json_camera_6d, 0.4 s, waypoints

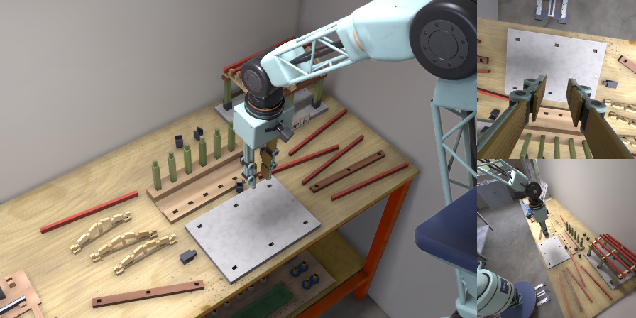R 52 40 1478, -3 66 75, -80 43 -41, 38. Base. Camera 1379, 3 -66 -75
{"arm": {"position": [0.052, 0.040, 1.478], "rotation": [0.598, 0.610, -0.521, -0.801, 0.434, -0.412], "gripper": 0.038}, "base": [0.000, 0.000, 0.000]}

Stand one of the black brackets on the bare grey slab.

{"arm": {"position": [0.052, 0.052, 1.492], "rotation": [0.598, 0.610, -0.520, -0.801, 0.433, -0.412], "gripper": 0.038}, "base": [0.000, 0.000, 0.000]}
